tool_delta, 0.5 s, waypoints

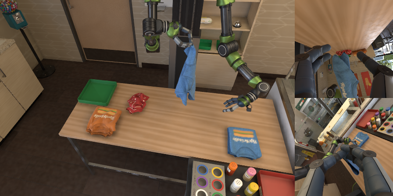R 197 579 930, 76 49 -42, -64 51 -57, 0, tips 0 -2 140, 12 1 143, -12 7 145. L 456 1012 835, -73 67 16, -43 -26 -87, 59, tips 0 39 145, 12 -37 147, -12 -38 147. Base. Camera 1190, -4 73 68, 100 6 0

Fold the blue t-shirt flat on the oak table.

R469523520t500518488i500487492m500479488 L490494523505512514491t500494500i500505500m500505500 B500500500
